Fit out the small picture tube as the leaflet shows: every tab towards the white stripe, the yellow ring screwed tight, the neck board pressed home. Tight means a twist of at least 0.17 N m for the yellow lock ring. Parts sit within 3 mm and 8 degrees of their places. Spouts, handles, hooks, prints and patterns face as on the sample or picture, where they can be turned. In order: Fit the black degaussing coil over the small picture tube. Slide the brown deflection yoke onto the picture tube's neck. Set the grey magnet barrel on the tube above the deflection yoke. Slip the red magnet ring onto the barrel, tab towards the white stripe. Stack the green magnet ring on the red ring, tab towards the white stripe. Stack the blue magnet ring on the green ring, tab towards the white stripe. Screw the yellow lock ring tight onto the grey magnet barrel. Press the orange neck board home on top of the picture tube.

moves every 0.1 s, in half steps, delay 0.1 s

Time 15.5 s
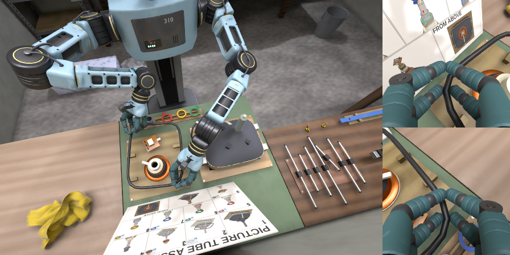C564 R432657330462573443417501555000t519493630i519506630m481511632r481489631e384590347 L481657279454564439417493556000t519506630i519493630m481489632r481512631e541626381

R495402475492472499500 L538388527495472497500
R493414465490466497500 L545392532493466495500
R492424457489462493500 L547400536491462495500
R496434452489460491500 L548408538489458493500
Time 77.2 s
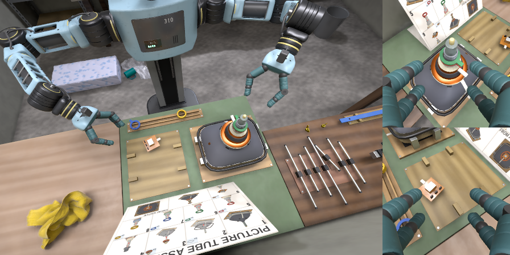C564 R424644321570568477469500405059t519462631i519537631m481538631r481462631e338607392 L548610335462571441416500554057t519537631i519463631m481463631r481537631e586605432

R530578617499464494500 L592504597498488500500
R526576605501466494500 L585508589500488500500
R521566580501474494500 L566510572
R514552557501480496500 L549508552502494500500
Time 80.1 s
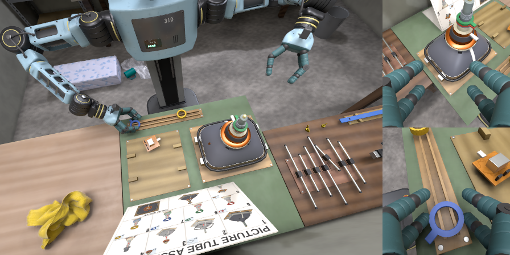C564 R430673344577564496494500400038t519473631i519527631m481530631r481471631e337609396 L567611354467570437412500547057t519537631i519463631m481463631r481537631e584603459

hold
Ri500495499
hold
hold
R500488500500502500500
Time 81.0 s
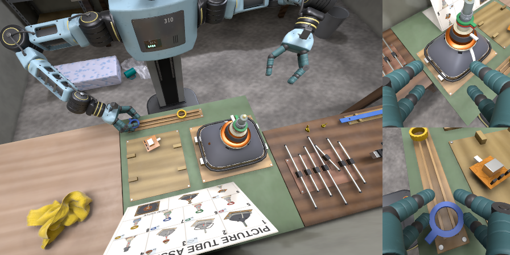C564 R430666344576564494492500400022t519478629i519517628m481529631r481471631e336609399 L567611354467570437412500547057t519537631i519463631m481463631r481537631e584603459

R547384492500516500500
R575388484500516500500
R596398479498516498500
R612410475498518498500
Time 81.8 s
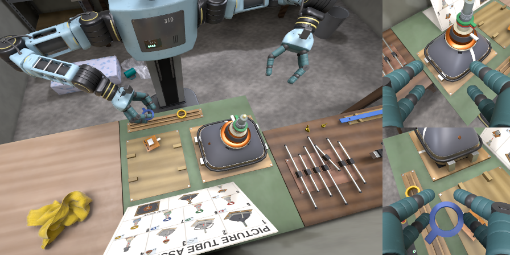C564 R456639337574565481475500403022t519478629i519517628m481529631r481471631e343605379 L567611354467570437412500547057t519537631i519463631m481463631r481537631e584603459

R627426473498516498500e605444385
R627426473498516498500e615440398
R627426473498518498500
R625426473500518498500
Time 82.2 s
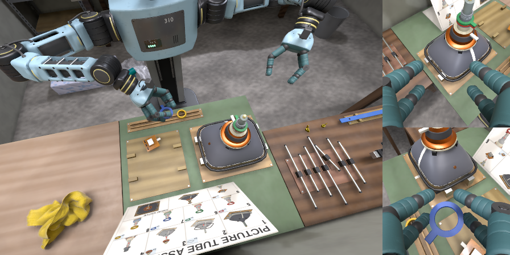C564 R476628332572565475467500405022t519478629i519517628m481529631r481471631e358597360 L567611354467570437412500547057t519537631i519463631m481463631r481537631e584603459

R625426473500518498500
R625428473500518498500
R625428471498518498500
R627428471498516498500e639446481
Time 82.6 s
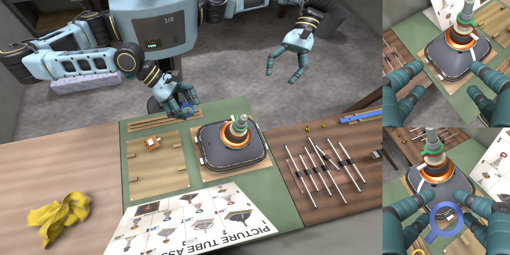C564 R498615327569565468458500409022t519478629i519517628m481529631r481471631e383587348 L567611354467570437412500547057t519537631i519463631m481463631r481537631e584602459

R627428471498516498500e640450493
R627434471498516498500
R629442470498518498500
R623466471498518498500
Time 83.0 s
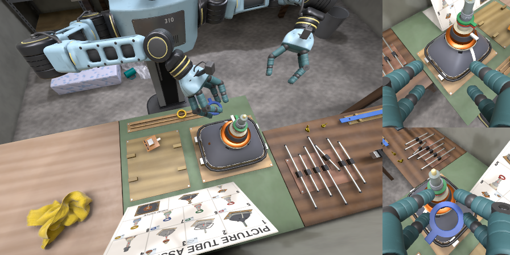C564 R515606322566565463451500413022t519478629i519517628m481529631r481471631e400581347 L567611354467570437412500547057t519537631i519463631m481463631r481537631e584603459

R616492474498516498500
R590516480498512498500
R560526484498510498500
R533524489
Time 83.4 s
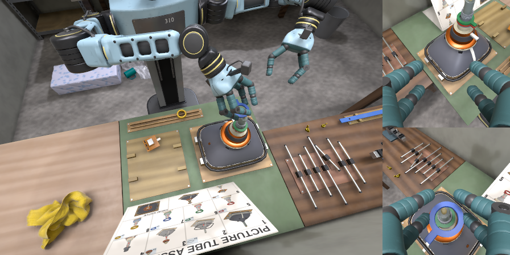C564 R533604318563565458444500417022t519478629i519517628m481529631r481471631e420579349 L567611354467570437412500547057t519537631i519463631m481463631r481537631e584603459

hold
hold
hold
hold
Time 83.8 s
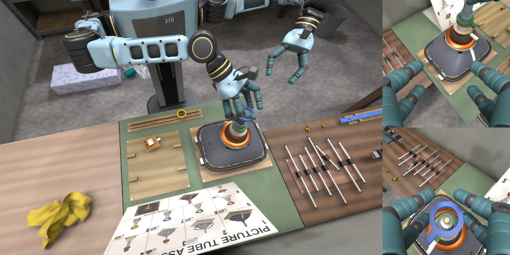C564 R536607317563564456443500418022t519478629i519517628m481529631r481471631e425580350 L567611354467570437412500547057t519537631i519463631m481463631r481537631e584603459

hold
hold
hold
R494498501
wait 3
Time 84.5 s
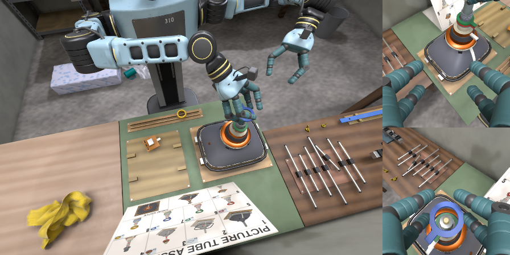C564 R535607317563564456442500418022t519478629i519517628m481529631r481471631e425580350 L567611354467570437412500547057t519537631i519463631m481463631r481537631e584603459

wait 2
R496510503
R496524503
R496542503
R496554503
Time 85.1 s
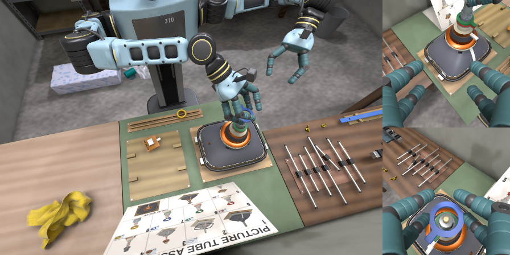C564 R535609317563564456443500418022t519478629i519517628m481529631r481471631e425581350 L567611354467570437412500547057t519537631i519463631m481463631r481537631e584603459

R496554503500498500500
R496548503
R496542503
R496536503
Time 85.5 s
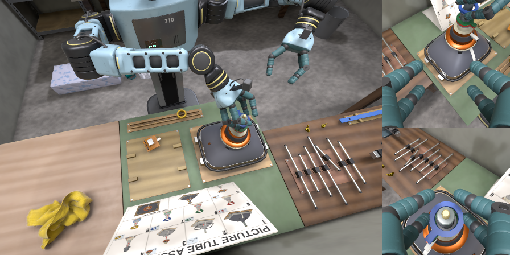C564 R535617317563564456443500418022t519478629i519517628m481529631r481471631e424584348 L567611354467570437412500547057t519537631i519463631m481463631r481537631e584603459

R496530503
R496526501
hold
hold
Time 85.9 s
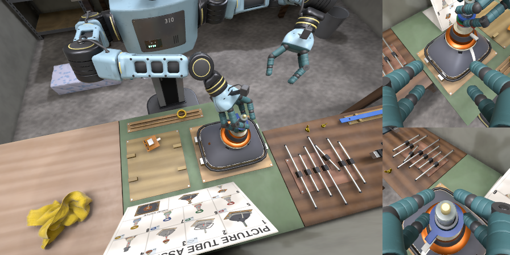C564 R535622317563564456443499418022t519478629i519517628m481529631r481471631e424586348 L567611354467570437412500547057t519537631i519463631m481463631r481537631e584603459

R498502502
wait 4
Rt500499500i500501500m500489498r500511498
Rt500494501i500508502m500495499r500505499
Rt500488502i500516503m500504500r500496500
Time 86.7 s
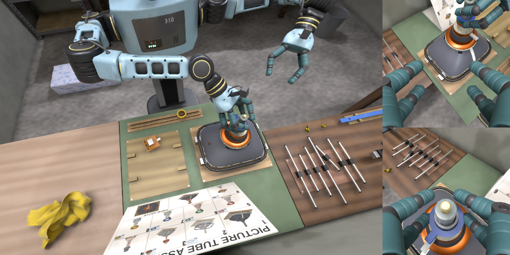C564 R535623317563564456443500418025t519477629i519518629m481529631r481471631e424586347 L567611354467570437412500547057t519537631i519463631m481463631r481537631e584603459

Rt500486501i500519502m500508500r500492500
Rt500490501i500514501m500508500r500492500
hold
Rm500502500
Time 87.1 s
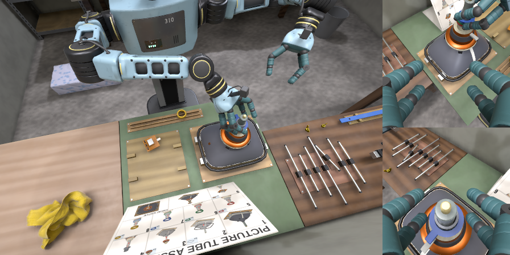C564 R535623317563564456443500418055t519464631i519535631m481536631r481464631e424586347 L567611354467570437412500547057t519537631i519463631m481463631r481537631e584603459

Rr500499500
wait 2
R489490508
R478480515
R459462528
R441448538
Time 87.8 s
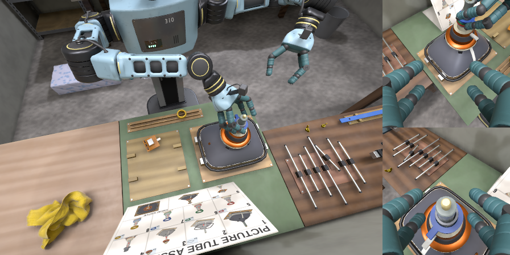C564 R534621318563564456443500418057t519463631i519536631m481537631r481463631e423586347 L567611354467570437412500547057t519537631i519463631m481463631r481537631e584603459

R422452551505500505500
R410470563510500513500t500505500i500496500m500495500r500505500e434462503
R408508567515500524500t500504500i500494500m500494500r500506500
R408544567521500534500t500504500i500496500m500496500r500504500
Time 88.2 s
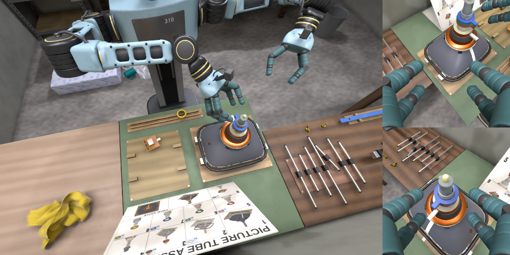C564 R521615327560568458443500418052t519466631i519534631m481534631r481466631e411579347 L567611354467570437412500547057t519537631i519463631m481463631r481537631e584603459

R412572564525498539500t500503500i500495500m500495500r500505500
R414586564528498543500t500501500i500499500m500499500r500501500
R414594562530498542500
R414596564528498545500i500501500
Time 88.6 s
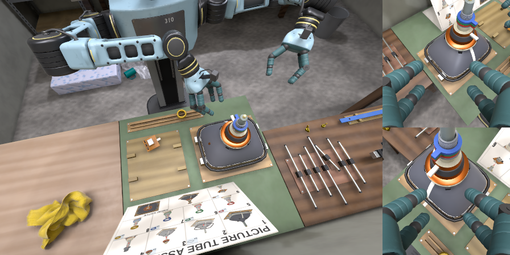C564 R509626336547582467444499417047t519468631i519531631m481531631r481469631e407579347 L567611354467570437412500547057t519537631i519463631m481463631r481537631e584603459

R416598562528498545500
R418600562528498545500
R420604561530498542500
R421604559530498542500e509528491
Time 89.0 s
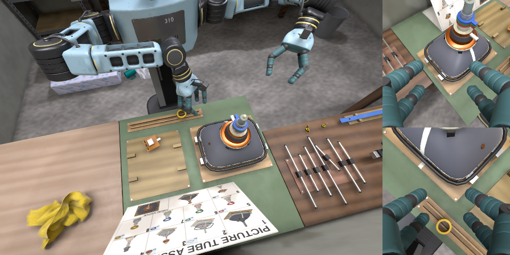C564 R496641346528594481445499417047t519468631i519532631m481532631r481468631e405582346 L567611354467570437412500547057t519537631i519463631m481463631r481537631e584603459

R427600554528498541500
R436592549523498537500
R451574537518500530500
R463556527513500522500
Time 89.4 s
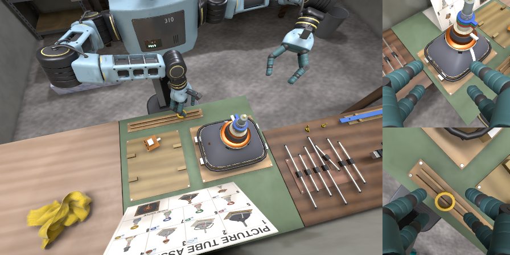C564 R484658355506600496446500416047t519468631i519532631m481532631r481468631e407588344 L567611354467570437412500547057t519537631i519463631m481463631r481537631e584602459

R478534517510500513500
hold
hold
hold
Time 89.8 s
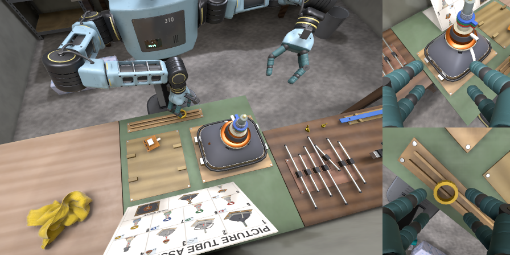C564 R482662357500600500446500416047t519468631i519532631m481532631r481468631e408590344 L567611354467570437412500547057t519537631i519463631m481463631r481537631e584602459

hold
R498512500
R496524501
R496542503
R496552503
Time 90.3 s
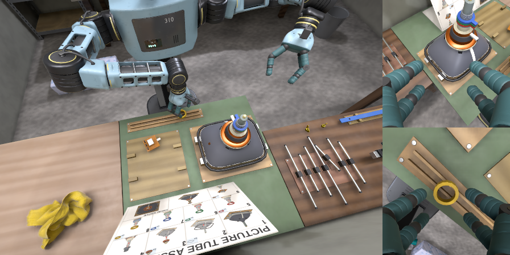C564 R482664357500600500446500416047t519468631i519532631m481532631r481468631e408591343 L567611354467570437412500547057t519537631i519463631m481463631r481537631e584602459

R498552502
R498546502t500506500i500494500m500494500r500505500
R498534500t500512500i500488500m500488500r500512500
R498524500t500512500i500488500
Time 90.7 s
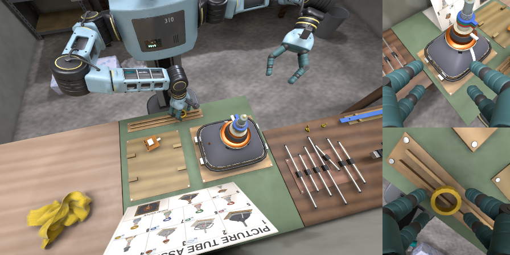C564 R482673357500600500446500416043t519471631i519529631m481529631r481470631e410595343 L567611354467570437412500547057t519537631i519463631m481463631r481537631e584602459

Rt500502500i500497500m500497500r500503500
Rt500507498i500489497m500489497r500511497
Rt500512495i500481493m500480493r500519493
Rt500517494i500475490m500474490r500525490
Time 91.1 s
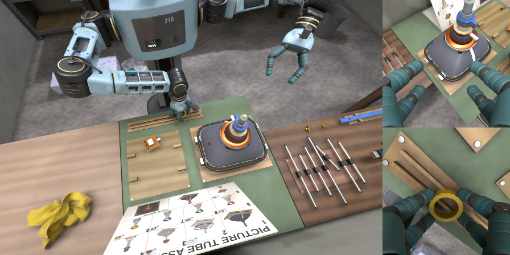C564 R482674357500600500446500416027t519479631i519521631m481522631r481478631e410596342 L567611354467570437412500547057t519537631i519463631m481463631r481537631e584602459

Ri500478490m500477490
Rt500514495
L496498501
R498492502i500479491e504490501 L496490501e502494498
R498478502e504474501 L496476501e502480498
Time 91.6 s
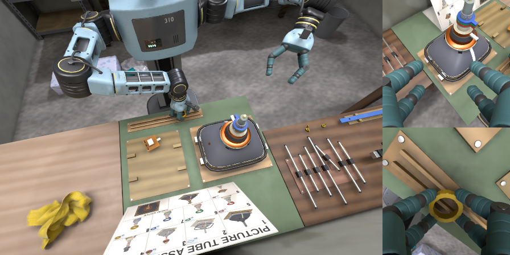C564 R482675357500600500446500416021t519481630i519518630m481519630r481480630e410596342 L567611354467570437412500547057t519537631i519463631m481463631r481537631e584602459

R498458502t499511497i500483493m500482493r500519493e502458502 L498456502e501462496
R498440502t499508498i500487495m500486495r500515495e500446500 L498440502e501450494
R498432502e500440500 L496432503e501444492
R498434500e500440500 L496434501e501442494
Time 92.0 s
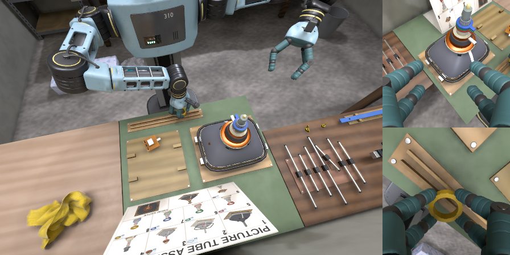C564 R482668357500600500446500416022t519481630i519518630m481519630r481480630e410591343 L567604354467570437412500547057t519537631i519463631m481463631r481537631e584598459

R498436500e500440500 L496436501e501442496
R496442501e502442500 L498440502e500442498
R496440501e502442500 L498440502e500442498
R496442503e502442500 L498440502e500440498
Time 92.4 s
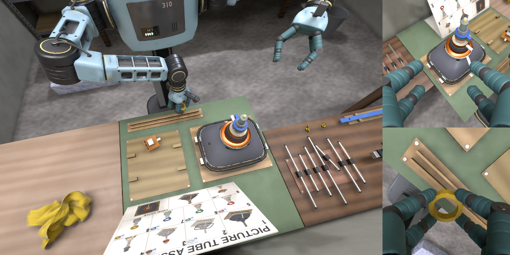C564 R482659357500600500446500416022t519481630i519518630m481519630r481480630e410581343 L567594354467570437412500547057t519537631i519463631m481463631r481537631e585589458

R498442502e502442500 L496442503e500440500
R498450502e504446499 L496450503e498440502
R498466500e504460499 L496464503e499454504
Re504478499
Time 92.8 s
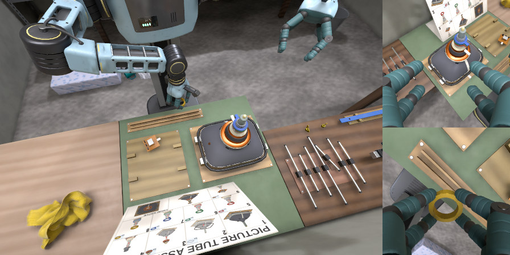C564 R482650357500600500446500416022t519481630i519518630m481519630r481480630e410572343 L567586354467570437412500547057t519537631i519463631m481463631r481537631e585580458

hold
L498496500
hold
hold
hold
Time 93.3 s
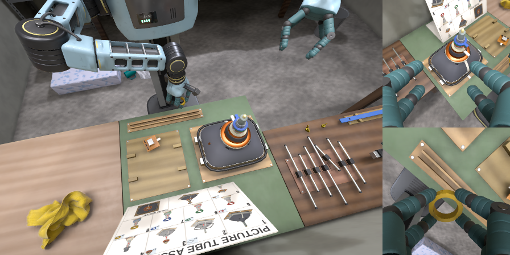C564 R482649357500600500446500416022t519481630i519518630m481519630r481480630e410570343 L567585354467570437412500547057t519537631i519463631m481463631r481537631e584576459

B500500501
B500500509
B500500524
B501501540
B501501554
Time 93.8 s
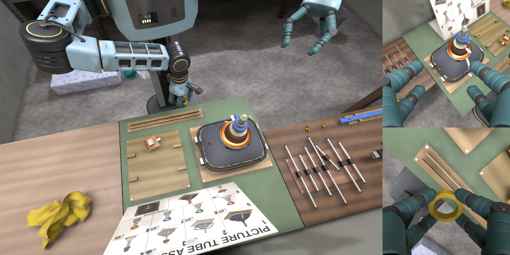C564 R485649358500600500449500414022t519481630i519518630m481519630r481480630e413569341 L571585359470570436410500543057t519537631i519463631m481463631r481537631e584576463

B501501564
B501501571
B502501574
B502501573
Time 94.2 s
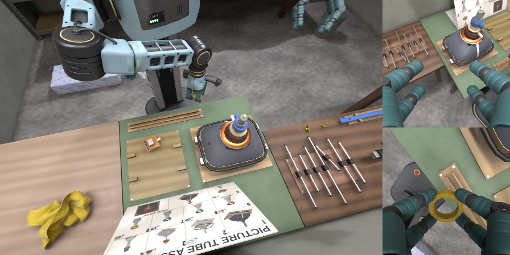C564 R504649366500600500469500405022t519481630i519518630m481519630r481480630e438569334 L587585385484570431403500522057t519537631i519463631m481463631r481537631e577576491

B501501568
B501501559
B501500548
R496498501 B500500533
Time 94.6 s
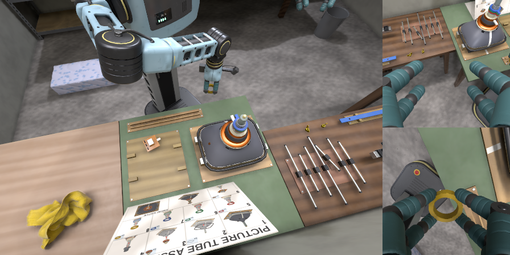C564 R516649375500600500485500401022t519481630i519518630m481519630r481480630e455569332 L595585407495570429400500506057t519537631i519463631m481463631r481537631e569576507

B500500517
hold
Rr501516494
hold
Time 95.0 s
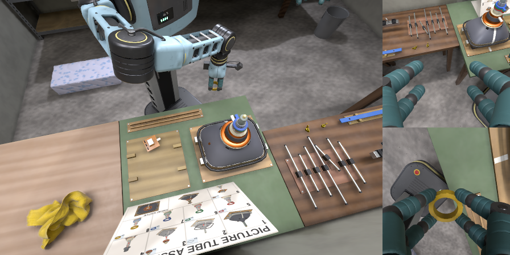C564 R519649377500600500489500401022t519481630i519518630m481519630r481480630e462569332 L597585413499570429400500502057t519537631i519463631m481463631r481537631e565576514

hold
hold
R499490494500496500500 L488504489498502500500t500508500i500491500m500492500r500508500
R502480486500490500500 L479514477494504501500t500515500i500485500m500486500r500514500
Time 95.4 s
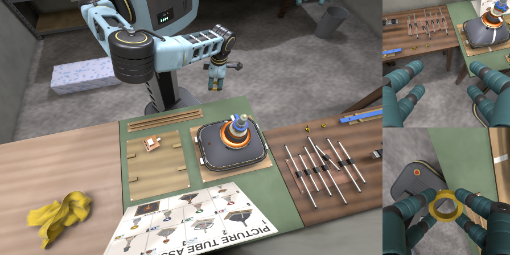C564 R519649377500600500489500401022t519481630i519518630m481519630r481480630e462569332 L597585413499570429400500502057t519537631i519463631m481462631r481537631e565576514

R506462471500482500500 L462528455488506502500
R509446460500476500500 L447542435482508502500
R511430446500468500500 L434554416478510505500r500504500
R516416437500462500500 L425562405475512505500
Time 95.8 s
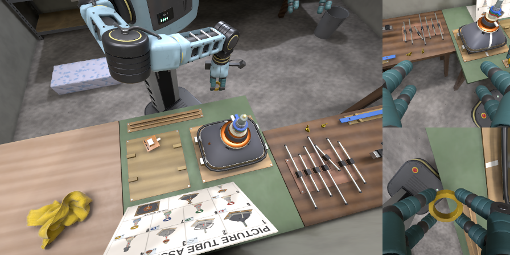C564 R520643373500600500499500400022t519481630i519518630m481519630r481480630e460568331 L591589405496566425400499505085t519551631i519449631m481450631r481550631e565577514

R517408431500456500500t500510497i501486495m501484494r501518493 L420566398473514506500
R519404429500454500500t500511496i501483493m501481493r501520492 L417568396471514506500
R516404427500454500500t499513495i501481492m501479491r501523490 L415568394471514506500
R516404427500454500500t499514495i501479491m501478490r501524489 L415568394471514506500
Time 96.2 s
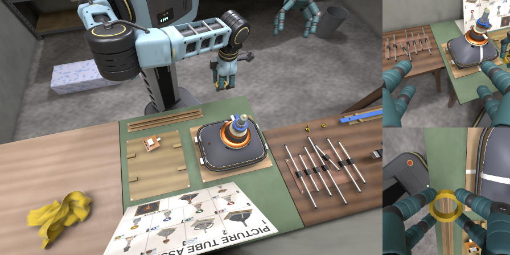C564 R523629362500600501521501402021t519481630i519518630m481519630r481480630e455564329 L580599390488555417401497512086t519551631i519449631m481449631r481551631e568578510

R518404427500454500500t499513495i501479491m501478490 L415568394471514506500
R518406427500454500500i501479491m501478490r501523490 L415568394470514504500
R520410425498454498500 L415570394470514504500e538548410
R520416423498454498500 L413570393470514504500e535552398
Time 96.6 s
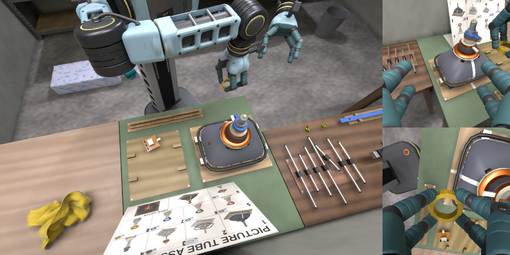C564 R526614351500600501544501410021t519481630i519518630m481519630r481481630e452561329 L567610373480541411402497520086t519551631i519449631m481449631r481551631e574584500

R521428418498454498500 L413570393471516506500
R520442412500454500500 L415570392471514506500
R523462404500454500500 L418570390471514506500
R524484398498454500500 L422570389470514504500
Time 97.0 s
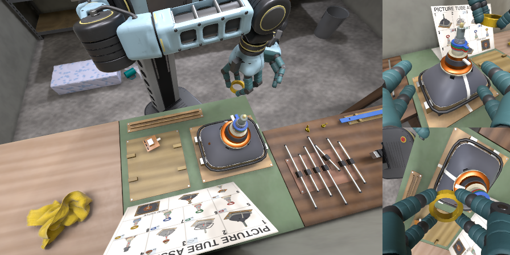C564 R530603338500600501565501424021t519481630i519518630m481519630r481481630e453558330 L554620356471526408404497529086t519551631i519449631m481449631r481551631e579593484

R523506404498458500500 L431566392473512506500
R519522419498462500500 L442560401475510505500
R514528440498470498500 L457548419478506505500
R509528460498478498500 L470536440484504504500
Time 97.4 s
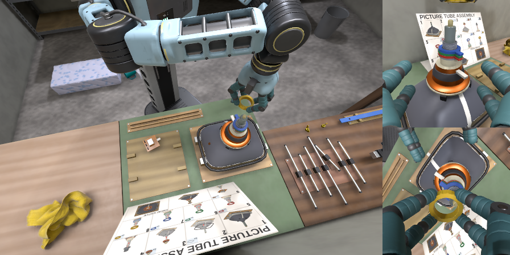C564 R534604323500600501580501440021t519481630i519518630m481519630r481481630e458560332 L543630340464513408407499536086t519552631i519449631m481449631r481551631e571616468

R505520479 L481522464
Rt500507498i501486495m501485494r501516494
R500504498i501486495m501485494r501516494 L495506495498500500500
Ri501486495m501485494r501516494
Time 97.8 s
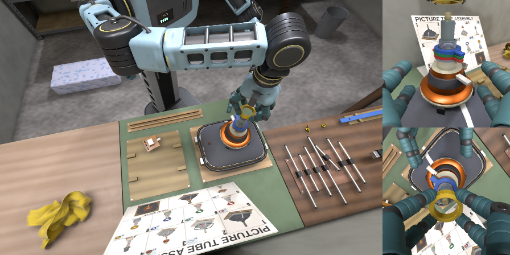C564 R535607319500600501584500446021t519481630i519518630m481519630r481480630e460562332 L540633333462507408407500538086t519552631i519449631m481449631r481551631e562627461

Rt499508498i501486495m501485494r501516494 L498500500
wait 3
R498498502
R499498504
hold
hold
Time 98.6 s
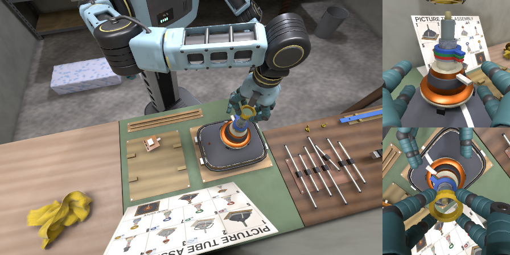C564 R535607319500600500584500446022t519481630i519518630m481520630r481480630e460563332 L540634333462507408407500538086t519552631i519449631m481449631r481551631e562628461

hold
R496512499
R494526497
R491544495e497512492
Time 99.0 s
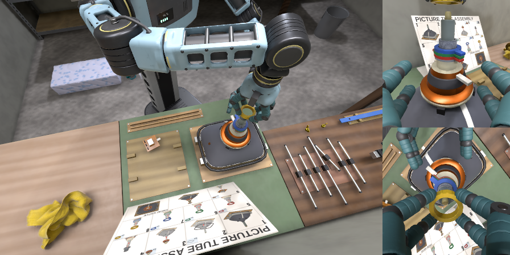C564 R535608319500600500584500446022t519481630i519518630m481520630r481480630e460563332 L540634333462507408407500538086t519552631i519449631m481449631r481551631e562628461

R494556497
R494556499
R496550501
R496534501
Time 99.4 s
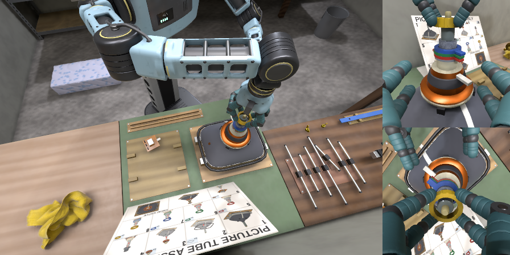C564 R534616318500600500584500446022t519481630i519518630m481520630r481480630e458565331 L540634333462507408407500538086t519552631i519449631m481449631r481551631e562628461

R498518502
hold
hold
hold
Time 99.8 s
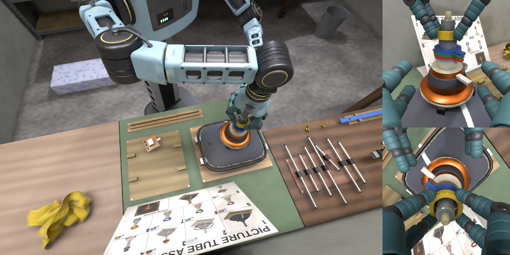C564 R534619318500600500584500446022t519481630i519518630m481520630r481480630e458567330 L540634333462507408407500538086t519552631i519449631m481449631r481551631e562628461

R498502502
R498504502
R498508502
R498510500
R498510500
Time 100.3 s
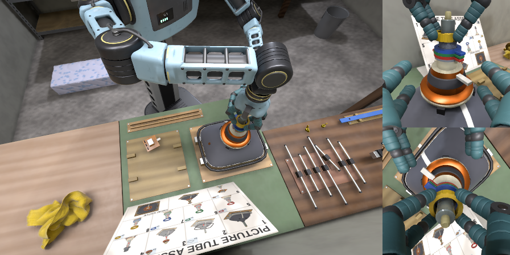C564 R534620318500600500584500446022t519481630i519518630m481520630r481480630e458567330 L540634333462507408407500538086t519552631i519449631m481449631r481551631e562628461

R498512500t500509497i501485494m501483494r501517494
R498512500t500511496i501482492m501481492r501519492
Rt500512496i501479491m501478491r501521491
Rt499512496i501478490m501477490r501522491
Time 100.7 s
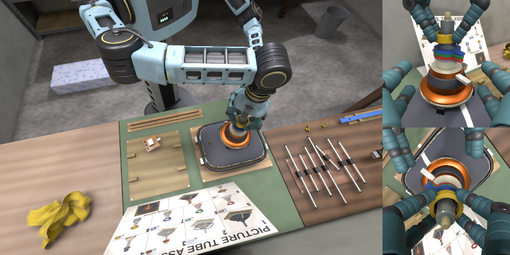C564 R534621319500600500584500446021t519482630i519519630m481520630r481481629e458567330 L540633333462507408407500538086t519552631i519449631m481449631r481551631e562628461

R498510500i501478490m501477490r501522491
Ri501478490m501477490r501522491
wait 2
R498504500
R498498500
R496494501
